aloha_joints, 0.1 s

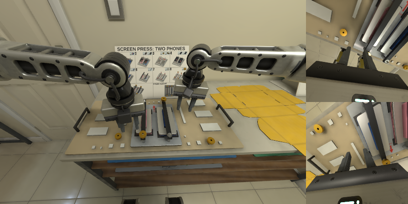R joints 102 39 -100 105 -82 85 77, 432 -146 921, 0 0 -100, 22 97 0, 38. L joints 106 31 -100 121 -79 82 -81, 337 72 927, 0 -1 -100, 19 -98 1, 38. Torso joints 349. Base. Camera 124 -3 1230, 75 -2 -66, -3 -100 0
[1.847, 0.541, -1.739, 2.108, -1.382, 1.425, -1.411, 0.34, 1.778, 0.689, -1.742, 1.827, -1.427, 1.491, 1.344, 0.34, 0.349, 0.000, 0.000, 0.000]

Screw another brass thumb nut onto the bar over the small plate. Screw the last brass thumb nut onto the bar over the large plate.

[1.883, 0.580, -1.783, 2.116, -1.363, 1.401, -0.949, 0.34, 1.778, 0.790, -1.729, 1.949, -1.442, 1.508, 0.895, 0.34, 0.349, 0.000, 0.000, 0.000]
